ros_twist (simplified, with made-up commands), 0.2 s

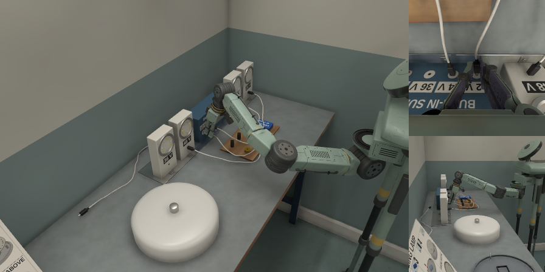R 879 45 68, 31 -3 -95, 10 99 0, 13. Base. Camera 288 1146 976, 39 -70 -60, -88 -47 -4

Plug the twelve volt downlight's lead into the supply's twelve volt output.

twist: {linear: {x: 0.027, y: 0.002, z: 0.000}, angular: {x: 0.00, y: 0.00, z: 0.00}}
gripper: {position: 0.000}
cmd_vel: {linear: {x: 0.000, y: 0.000}, angular: {z: 0.00}}
